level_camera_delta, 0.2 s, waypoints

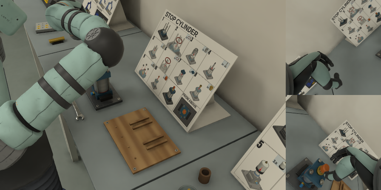R -165 501 829, 1 100 1, 88 -1 47, 36, tips 13 15 105, 20 64 105, 5 64 106. L -271 470 1040, 0 100 0, -86 0 -51, 13, tips 14 -21 91, 14 -57 91, 5 -36 62. Camera 687, 0 64 77, 100 0 0

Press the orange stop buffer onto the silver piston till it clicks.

R500498500500500500500t533523493i502526496m500519501 L500500500500500500499t500500500i500500500m500500500
